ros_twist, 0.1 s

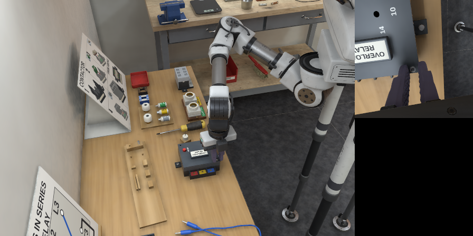R 547 215 65, 0 0 -100, -90 -44 0, 14. Base. Camera 499 966 926, 17 -72 -67, -98 -18 -6

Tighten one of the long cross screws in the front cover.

twist: {linear: {x: -0.004, y: 0.002, z: -0.002}, angular: {x: -0.02, y: -0.04, z: 0.31}}
gripper: {position: 0.022}
cmd_vel: {linear: {x: 0.000, y: 0.000}, angular: {z: 0.00}}
